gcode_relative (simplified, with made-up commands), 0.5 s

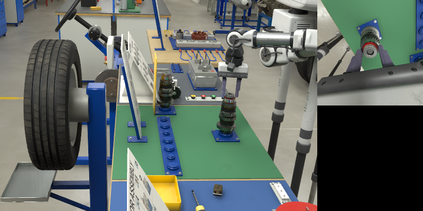R 466 167 193, 0 0 -100, 99 -14 0, 41. Base. Camera 883 1626 748, -8 -92 -38, -100 8 4

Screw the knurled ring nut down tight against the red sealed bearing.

G91 G1 X0.0 Y0.0 Z0.0 A0.1 B0.0 C-4.6 S28.0
